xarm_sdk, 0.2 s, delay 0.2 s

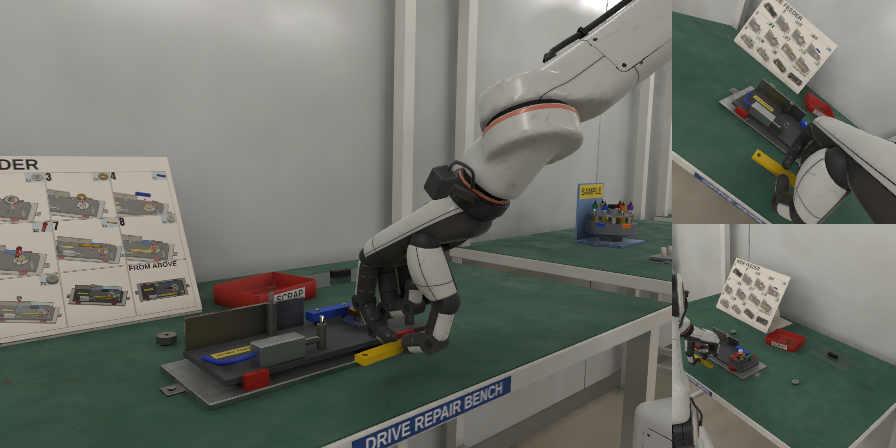R 265 451 39, 0 0 -100, 93 37 0, 0, tips 25 51 154, 26 83 155, 9 61 92, -14 59 82, -31 58 74. Camera -282 726 259, 94 -33 -12, -33 -94 0
arm.set_servo_cartesian([265.5, 450.6, 39.4, 179.8, -0.1, 111.9])
arm.set_gripper_position(0)
arm.move_thumb(25.2, 50.9, 153.7)
arm.move_index(25.7, 82.8, 155.3)
arm.move_middle(9.4, 61.3, 91.7)
arm.move_ring(-13.8, 58.8, 81.8)
arm.move_little(-30.6, 57.9, 74.3)

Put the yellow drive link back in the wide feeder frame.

arm.set_servo_cartesian([320.1, 461.0, 90.5, 180.2, -0.4, 110.4])
arm.move_thumb(26.3, 65.0, 147.5)
arm.move_index(27.9, 70.0, 149.0)
arm.move_middle(9.4, 63.3, 89.7)
arm.move_ring(-14.8, 60.8, 79.8)
arm.move_little(-30.5, 58.6, 72.2)
